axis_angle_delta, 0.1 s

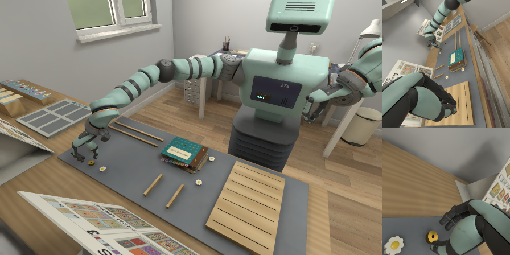R 710 -511 863, -1 0 -100, 67 -74 -1, 29, tips 13 19 104, 20 61 105, 5 61 105. L 384 126 1052, 0 0 -100, -54 84 0, 0, tips 12 -34 104, 18 -42 105, 4 -41 105. Base. Camera 957 35 1345, -72 -38 -58, -48 88 2

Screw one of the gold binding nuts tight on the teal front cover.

right position: 0.0 0.0 -0.1; rotation: -0.08 -1.00 -0.02 0.4; gripper: 3.0; thumb: 0.0 0.0 0.0; index: 0.0 0.0 0.0; middle: 0.0 0.0 0.0
left position: 0.0 0.0 0.0; thumb: 0.1 -0.4 -0.1; index: 0.0 0.3 -0.1; middle: 0.0 0.1 0.0
base: 0.0 0.0 0.0
